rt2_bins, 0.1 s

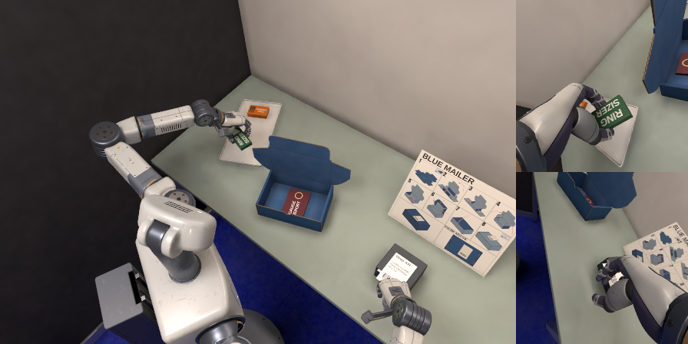R 525 -200 107, 0 -1 -100, 34 94 0, 26, tips 15 26 125, 24 67 126, 6 68 125, -10 40 66, -21 39 59. L 374 556 171, 2 1 -100, -99 -14 -2, 44, tips 15 -15 124, 23 -74 126, 6 -74 125, -10 -42 56, -22 -42 51. Base. Camera 163 -459 1352, 14 57 -81, 91 -40 -12

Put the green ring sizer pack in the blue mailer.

0 128 128 128 128 128 128 186 128 128 128 128 128 128 128 128 128 128 128 128 128 128 128 121 116 134 127 129 114 176 128 128 128 128 128 128 128 128 128 128 128 128 128 128 128 128 128 128
